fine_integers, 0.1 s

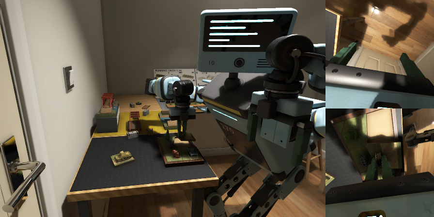R 369 -58 81, 0 0 -100, -98 22 0, 11. L 369 395 230, 0 0 -100, 0 100 0, 110. Base. Camera 753 689 442, -35 -89 -28, -93 36 0
36914,-5759,8073,19620,-24519,-41,1117,36858,39464,23001,18,-31413,-7,11000,0,0,0

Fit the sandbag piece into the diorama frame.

36945,-5570,5473,19877,-24397,-74,7,36842,39404,23027,18,-31419,-4,11000,1,-7,0
